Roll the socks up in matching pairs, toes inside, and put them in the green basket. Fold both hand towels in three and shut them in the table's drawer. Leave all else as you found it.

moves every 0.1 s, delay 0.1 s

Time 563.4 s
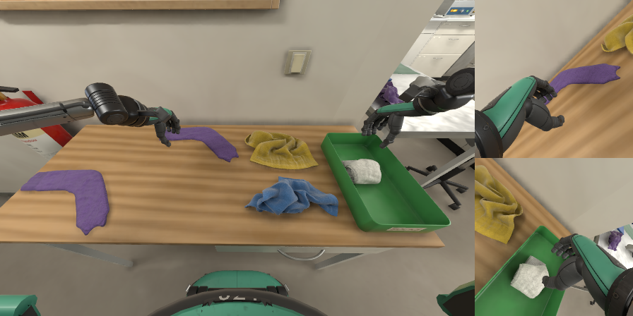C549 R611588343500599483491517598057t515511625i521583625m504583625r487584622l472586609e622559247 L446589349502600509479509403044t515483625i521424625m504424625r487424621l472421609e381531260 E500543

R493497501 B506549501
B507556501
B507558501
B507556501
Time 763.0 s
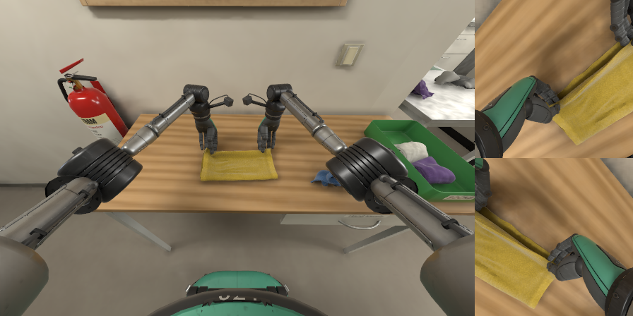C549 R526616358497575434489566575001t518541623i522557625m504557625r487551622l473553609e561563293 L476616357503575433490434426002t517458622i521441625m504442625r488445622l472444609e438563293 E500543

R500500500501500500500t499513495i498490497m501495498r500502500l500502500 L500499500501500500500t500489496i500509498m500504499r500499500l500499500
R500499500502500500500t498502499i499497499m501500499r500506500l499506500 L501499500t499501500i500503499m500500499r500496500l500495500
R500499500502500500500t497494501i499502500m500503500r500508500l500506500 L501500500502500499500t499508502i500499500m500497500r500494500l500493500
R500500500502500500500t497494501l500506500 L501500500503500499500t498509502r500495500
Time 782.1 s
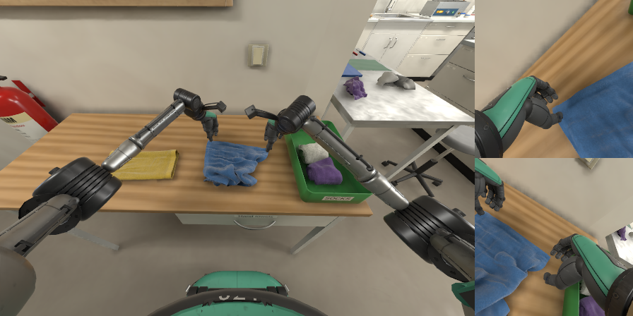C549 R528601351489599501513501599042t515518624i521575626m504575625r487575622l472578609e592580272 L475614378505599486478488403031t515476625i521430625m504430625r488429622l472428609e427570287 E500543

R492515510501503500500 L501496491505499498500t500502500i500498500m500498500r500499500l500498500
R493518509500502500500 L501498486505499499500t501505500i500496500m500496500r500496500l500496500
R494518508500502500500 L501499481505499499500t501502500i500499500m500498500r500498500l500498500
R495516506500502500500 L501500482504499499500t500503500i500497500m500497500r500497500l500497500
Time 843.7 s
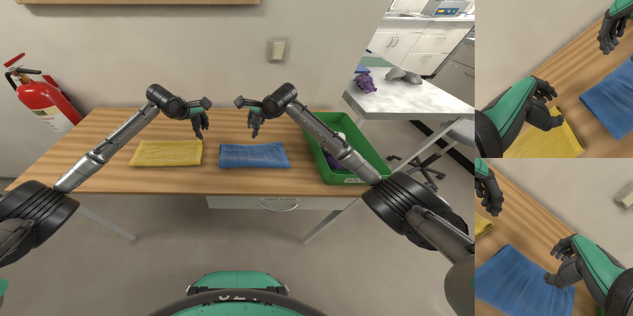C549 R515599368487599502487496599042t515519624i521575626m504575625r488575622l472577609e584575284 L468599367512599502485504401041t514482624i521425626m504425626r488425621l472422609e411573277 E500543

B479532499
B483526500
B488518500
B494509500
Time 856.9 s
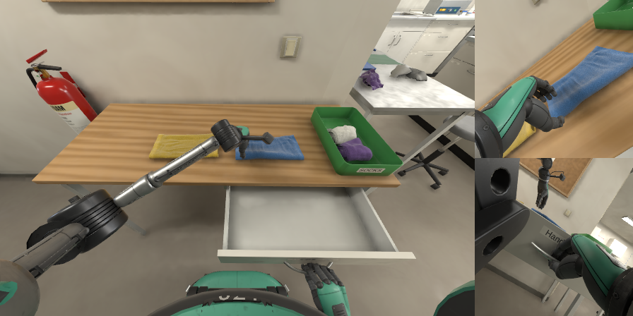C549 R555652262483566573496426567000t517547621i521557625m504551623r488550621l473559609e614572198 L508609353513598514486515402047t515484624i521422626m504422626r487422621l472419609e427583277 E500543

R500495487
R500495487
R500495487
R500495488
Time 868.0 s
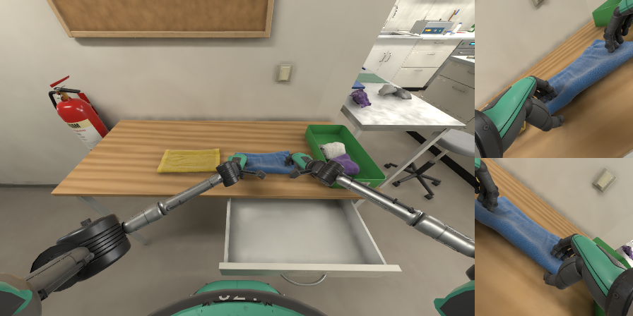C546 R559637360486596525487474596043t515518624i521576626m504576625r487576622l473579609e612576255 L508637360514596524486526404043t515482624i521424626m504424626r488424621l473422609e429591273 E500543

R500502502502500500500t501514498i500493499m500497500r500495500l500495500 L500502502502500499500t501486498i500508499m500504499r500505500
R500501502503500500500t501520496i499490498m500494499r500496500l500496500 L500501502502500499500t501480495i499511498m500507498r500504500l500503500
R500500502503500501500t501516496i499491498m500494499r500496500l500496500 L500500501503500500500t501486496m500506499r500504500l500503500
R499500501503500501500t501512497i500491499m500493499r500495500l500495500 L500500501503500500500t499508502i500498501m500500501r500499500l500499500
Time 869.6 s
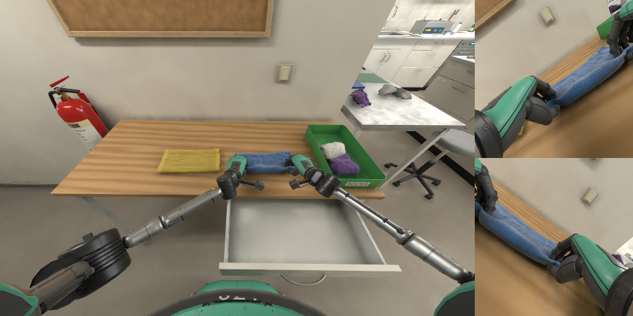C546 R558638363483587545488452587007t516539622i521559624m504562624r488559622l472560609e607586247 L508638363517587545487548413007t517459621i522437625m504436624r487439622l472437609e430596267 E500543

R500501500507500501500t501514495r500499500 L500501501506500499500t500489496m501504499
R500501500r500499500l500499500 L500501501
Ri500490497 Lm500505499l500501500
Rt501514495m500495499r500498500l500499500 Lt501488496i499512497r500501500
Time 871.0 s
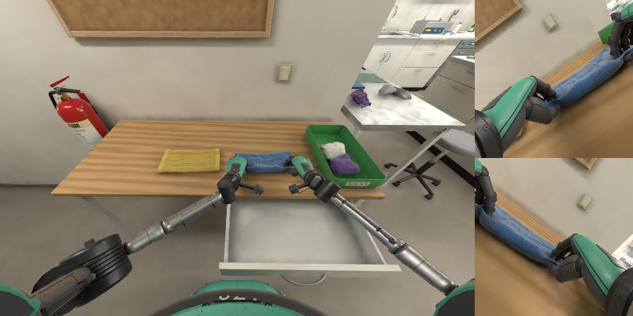C546 R558638364482583552488446583005t516540622i521559625m504560625r487556622l473557609e602591243 L508638364518584552488554417006t517459622i521438626m504437625r487442622l472441609e431598264 E500543

Lt500485494
R500502501r500498499 Lm500506498
hold
Rt501516494
hold
Rm500494498
Ri499487496
Rt501516493
Rl500499500
R500498501498500500500m500493497r500498500 L500499501499500500500
R500494501496500500500 L500495501496500500500
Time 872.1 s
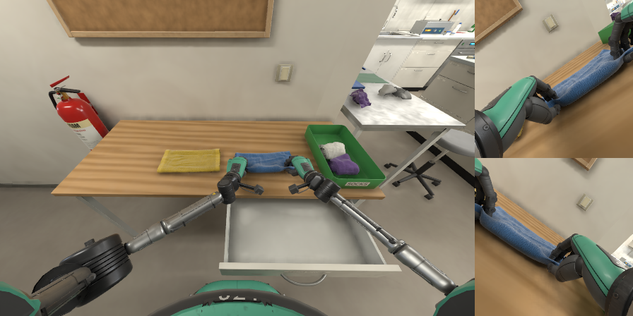C546 R558638364482584552488446583005t516540623i520559625m504560625r487556622l473556609e602591243 L508638364518584551488554417006t517459622i521438626m504438625r487442622l473442609e431598264 E500543

R501489500493500500500 L500490500493500501500
R501484498490501499500t502517493 L500484499491499501500
R502481496489501499500 L500481497489500501500r500502500
R501481494489500499500r500499500 L500481495488500501500
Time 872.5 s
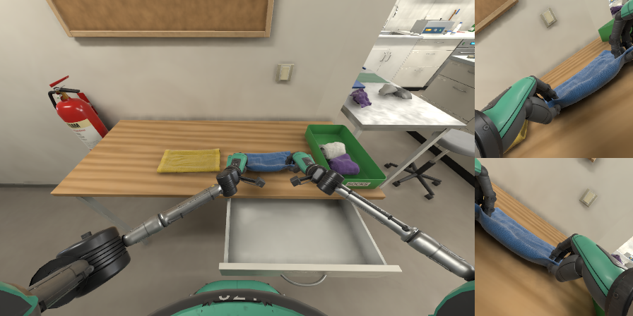C546 R558633363483589542488456589005t516540623i520559625m503560625r487554622l473556609e609584247 L508633363517589542488544411006t517459622i521438626m504438625r487443622l473442609e430596267 E500543

R501482493488500499500i500487496 L500482493489500502500
R501482491488500498500 L500482491489500502500
R501483489488500498500t501518493l500499500 L500483489488500502500m500506498
R500483487488500499500t501519492i499487495m501493498r500499499 L500484487488500502500
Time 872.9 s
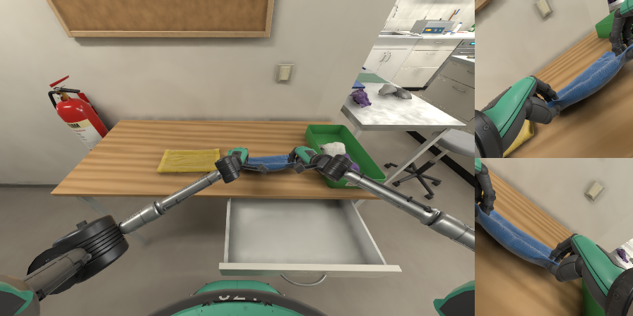C546 R558626358485595526487472595004t516539623i521558626m503559625r487554622l473556609e615573252 L508626359515595526487528405006t517460622i521439625m504439625r487444622l473442609e428592272 E500543

R500484486489500499500 L500485485489500502500t501483493l500501500
R500485485489500499500 L500485483489500502500i499514496e499492508
R501486482488500498500r500499500 L501486482488500502500m501505498
R500486479488500498500l500499500 L501486480488500501500
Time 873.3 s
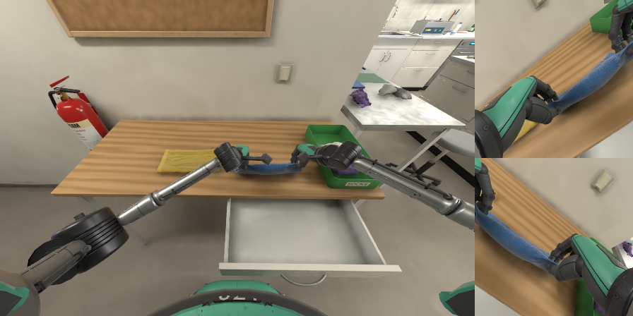C546 R559620351487599510487489599004t516539623i521558625m504558625r487553621l473555609e618567254 L508620351512599510486512402006t516461623i521440626m503440625r487444622l473443609e428589275 E500543

R501487478488500499500 L501487478488500501500t501481492i499513495m501506498r500501500l500501500
R501489477488500499500 L502488476489500502500i499513495
R502491475490500498500t501520492 L502491475490500502500
R501495474492500499500 L502495475491500502500
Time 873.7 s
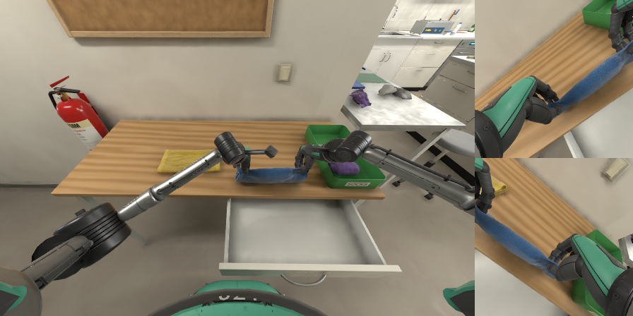C546 R559615341490599493487506599004t516539623i521557625m504558625r487552621l473554609e620562253 L509615341511599493486495401006t516461623i521441625m504440625r487445622l473444609e429587277 E500543

R502498473494500499500i499487495 L503499473493500501500
R502501472496500500500m500493497 L503501471
R503502472 L503502471
R504503474499500500500 L504503473499501500500e496504494
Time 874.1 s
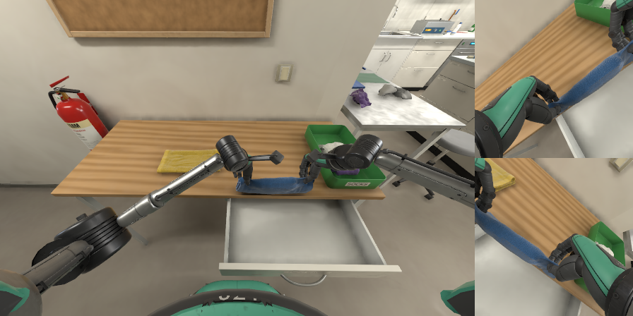C546 R560614329491598485487513598004t516539624i520557625m504558625r487552621l473554609e624557248 L510614329510599486486487402006t516461623i521441625m504441625r487445622l473444609e429589275 E500543

R505505478501499500500 L505506478500500500500
R506510484504499500500 L506510484503500500500
R508517489506500501500 L508516488507500499500
R510523491508500501500 L509523491508500498500
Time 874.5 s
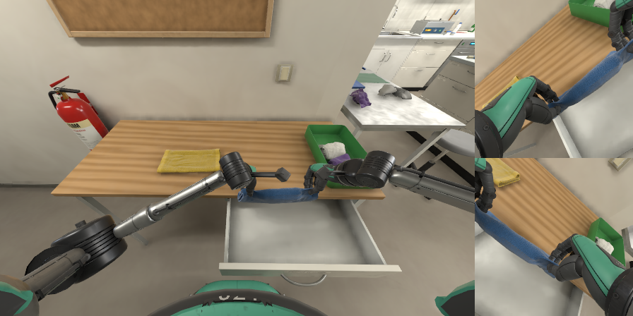C546 R563618320491599489486509599004t516539624i520557625m504558625r487552621l473554609e628550241 L513618320510599489486491401006t516461623i521441625m504441625r487445622l473444609e428591272 E500543

R510527492509500501500 L510527493509500498500
R510527495510500502500 L509527495510500499500
R509525497509500502500 L508525497510500499500
R507522498508500501500 L507522499509501498500
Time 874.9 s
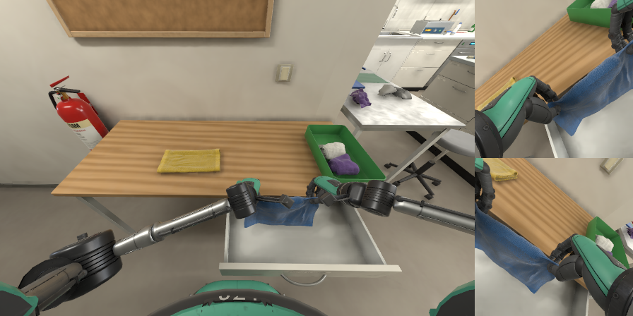C546 R567629318488599503487495599004t516539623i520558626m504558625r487552621l473554609e629546236 L517629318512599503486505401006t516461623i521440626m504440625r487445622l473444609e427595266 E500543

R505519499507500501500 L505519499507501499500
R504515500506499500500 L503514500505500499500
R502509500504499500500 L502509500504500499500
R501503500
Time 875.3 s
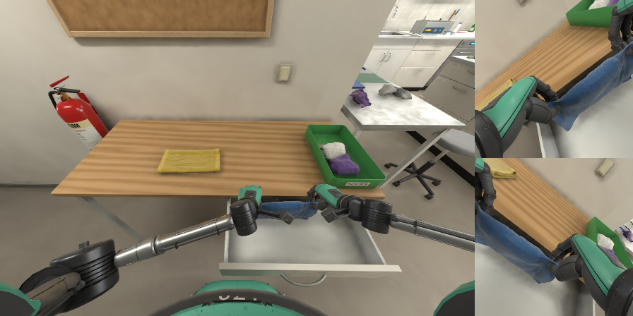C546 R569636319487598512486486598004t516540623i520558626m503558625r487552621l473554609e629548235 L519636319513598512486514402005t516460623i521440626m504440625r487445622l473444609e427598262 E500543

hold
hold
hold
hold
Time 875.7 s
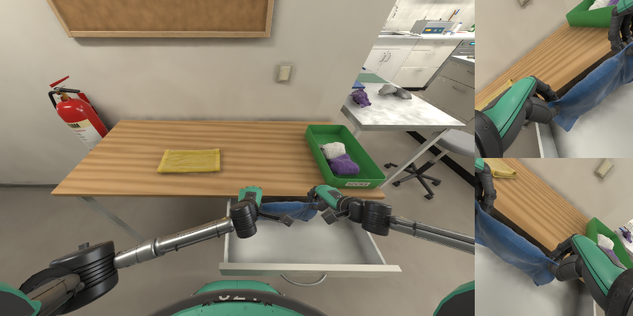C546 R569637319487598513486485598004t516540623i520558626m503558625r487552621l473554609e629549235 L519637319513598514486516402005t516460623i521440626m504440625r487445622l473444609e427598261 E500543

hold
hold
hold
hold
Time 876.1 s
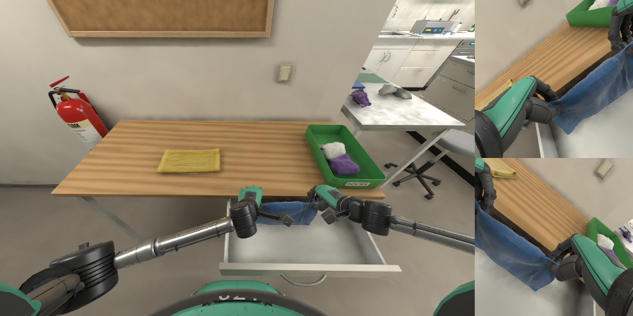C546 R569637319487598513486485598004t516540623i520558626m503558625r487552621l473554609e629549235 L519637319513598514486515402005t516460623i521440626m504440625r487445622l473444609e427598261 E500543

hold
hold
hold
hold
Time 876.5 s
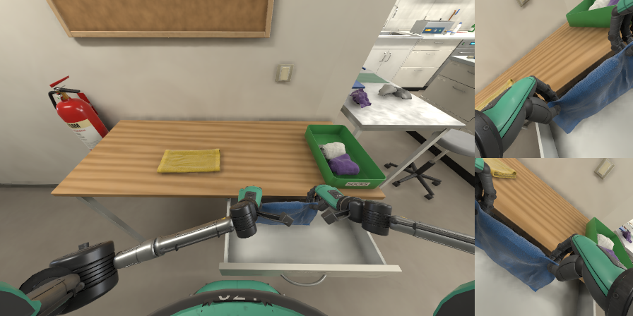C546 R569637319487598513486485598004t516540623i520558626m503558625r487552621l473554609e629549235 L519637319513598514486515402005t516460623i521440626m504440625r487445622l473444609e427598261 E500543

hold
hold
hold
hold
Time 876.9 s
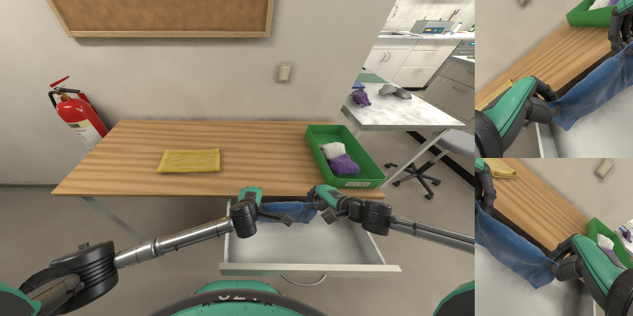C546 R569637319487598513486485598004t516540623i520558626m503558625r487552621l473554609e629549235 L519637319513598514486515402005t516460623i521440626m504440625r487445622l473444609e427598261 E500543

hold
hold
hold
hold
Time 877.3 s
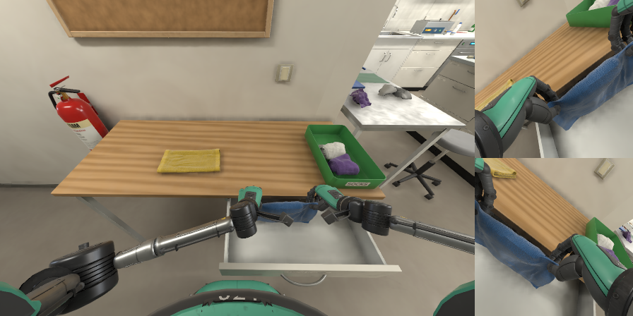C546 R569637319487598513486485598004t516540623i520558626m503558625r487552621l473554609e629549235 L519637319513598514486515402005t516460623i521440626m504440625r487445622l473444609e427598261 E500543

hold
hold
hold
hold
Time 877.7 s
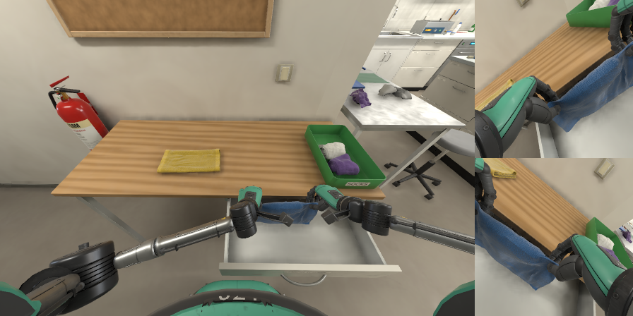C546 R569637319487598513486485598004t516540623i520558626m503558625r487552621l473554609e629549235 L519637319513598514486515402005t516460623i521440626m504440625r487445622l473444609e427598261 E500543

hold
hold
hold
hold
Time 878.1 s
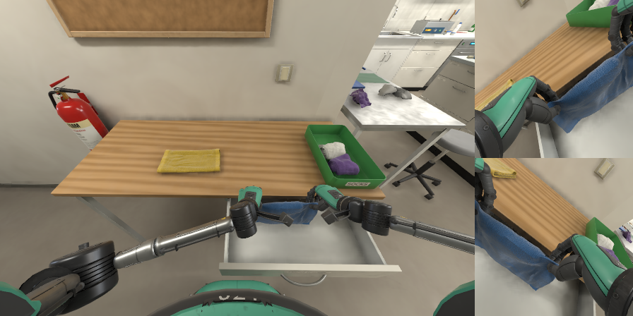C546 R569637319487598513486485598004t516540623i520558626m503558625r487552621l473554609e629549235 L519637319513598514486515402005t516460623i521440626m504440625r487445622l473444609e427598261 E500543

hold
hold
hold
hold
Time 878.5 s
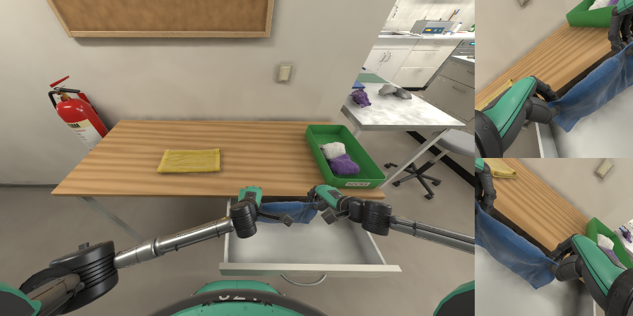C546 R569637319487598513486485598004t516540623i520558626m503558625r487552621l473554609e629549235 L519637319513598514486515402005t516460623i521440626m504440625r487445622l473444609e427598261 E500543

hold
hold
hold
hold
R500500502502501500500 L500500502502500500500
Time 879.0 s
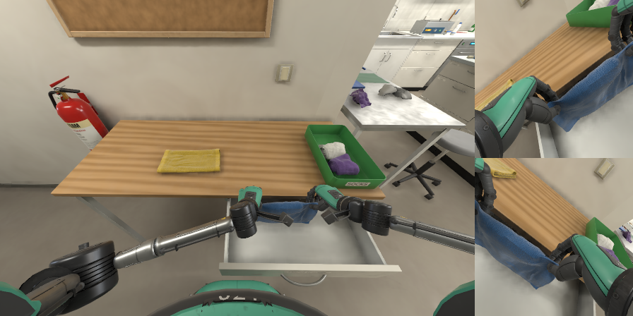C546 R569637319487598513486485598004t516540623i520558626m503558625r487552621l473554609e629549235 L519637319513598514486515402005t516460623i521440626m504440625r487445622l473444609e427598261 E500543

R500501503504501501500 L500500504504499499500
R500502504507500501500 L499501505507499499500e497499500
R500502504508499501500 L499502505509500499500
R500503504509500501500 L499503505509500498500
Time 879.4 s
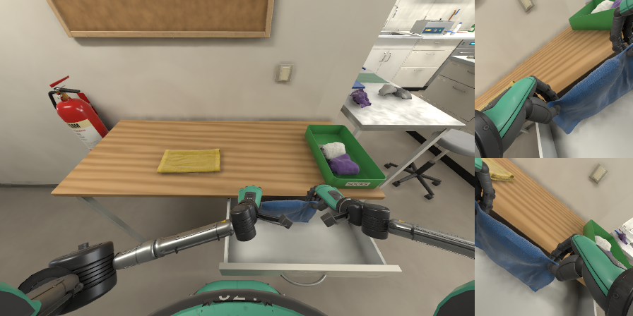C546 R569637321486597521487477597004t516540623i520558626m503558625r487552621l473554609e628550234 L519637321514597521487523404005t516460623i521439626m504440625r487445622l473444609e426598261 E500543

R500504503509500501500 L500504503509500498500t501482493
R500506501509500501500 L500505501509500499500
R500507500508500501500 L500506500508500499500
R500511499506500501500 L499510499506500499500r501501500
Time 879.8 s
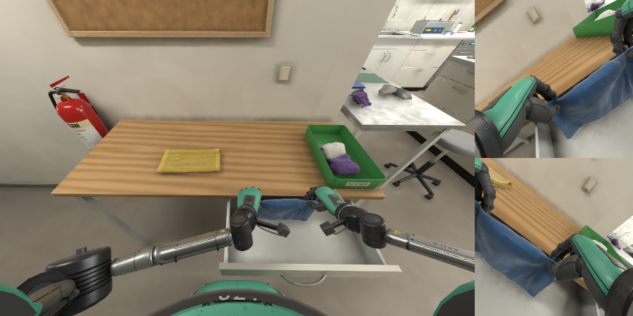C546 R569639322484593533488465593004t516540623i520558626m503558626r487552621l473554609e628553233 L519639322516593533487536407005t516459623i521438626m504439626r487445622l473444609e425599259 E500543

R500514498e497510500 L500514498i499516495
R500513495498500500500 L500513495498500500500
R500509492496500499500 L500509491495500500500
R499506486494500499500 L500506486494500501500m500507497l500501500
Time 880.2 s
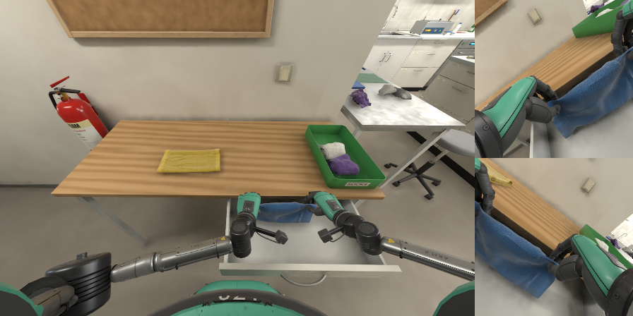C546 R569644321484592535488463592004t516540623i520558626m503558626r487552621l473554609e627557233 L519644321517592535487537408005t516459623i520439626m504439626r488445622l473444609e425600257 E500543

R499504482493500499500 L500505482493500501500t501482492
R500504482493500499500 L500505482493500501500r500501500
R500506483493500499500 L499506484493500501500
R500508485493500499500 L500507485493500501500e500501499
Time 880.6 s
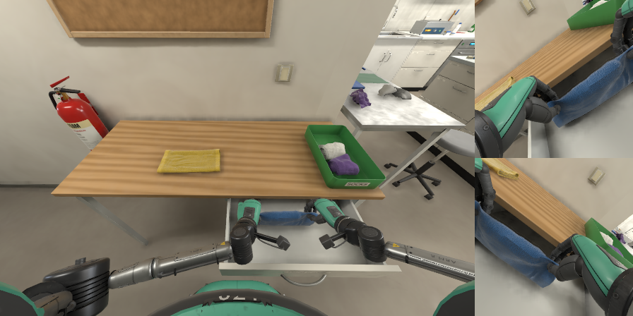C546 R569647313485596525487473595004t516540623i520558626m503558625r487552621l473554609e627555232 L519647314515596525487527405005t516460623i520439626m504440626r488446622l473445609e425601255 E500543

R500508486494500499500 L500508485494500501500e501501499
R500509486494500499500r500499500 L500509486494500501500e501501498
R500509486495500499500 L500510486494500501500
R500510487495500499500 L500510487495500501500
